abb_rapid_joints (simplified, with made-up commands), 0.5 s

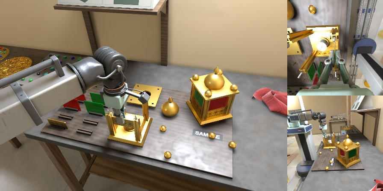R joints -58 91 88 93 0 -91 58, 386 546 133, 0 0 -100, 0 -100 0, 2. Torso joints 662. Camera 628 131 659, -26 70 -67, 95 30 -6
MoveAbsJ [-58.4,90.7,88.3,92.8,0.0,-90.7,58.2], v10, fine, tool0;
g_MoveTo 2.1;
Set_torso [662.0];

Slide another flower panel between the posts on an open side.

MoveAbsJ [-58.4,85.3,89.1,93.5,0.0,-85.1,58.2], v150, fine, tool0;
g_MoveTo 0.0;
